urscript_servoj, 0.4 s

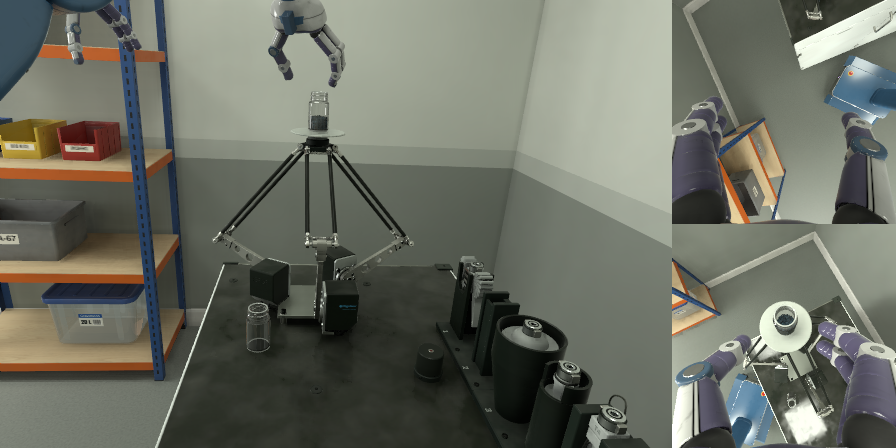R joints 144 -1 42 12 -70 69, 736 -171 440, 52 20 -83, 36 -93 0, 74, tips 0 -46 146, 12 45 147, -12 45 147. L joints 172 5 73 4 -82 18, 548 231 463, 27 -15 -95, -91 -36 -20, 126, tips 0 75 145, 12 -74 147, -12 -74 147. Torso joints 742. Camera 110 -767 460, 73 60 -34, 65 -76 5
servoj([2.5189, -0.0129, 0.7277, 0.2162, -1.2216, 1.1977]) # right
rq_move(105) # right
set_thumb([0.000, -0.046, 0.146]) # right
set_index([0.012, 0.045, 0.147]) # right
set_middle([-0.012, 0.045, 0.147]) # right
servoj([2.9985, 0.0916, 1.2743, 0.0687, -1.4318, 0.3221]) # left
rq_move(0) # left
set_thumb([0.000, 0.075, 0.145]) # left
set_index([0.012, -0.074, 0.147]) # left
set_middle([-0.012, -0.074, 0.147]) # left
set_torso([0.742])

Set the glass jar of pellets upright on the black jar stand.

servoj([2.4499, -0.0277, 0.7692, 0.2325, -1.1076, 1.1926]) # right
rq_move(136) # right
set_thumb([0.000, -0.038, 0.146]) # right
set_index([0.012, 0.038, 0.147]) # right
set_middle([-0.012, 0.038, 0.147]) # right
servoj([3.0000, 0.0918, 1.2773, 0.0684, -1.4314, 0.3223]) # left
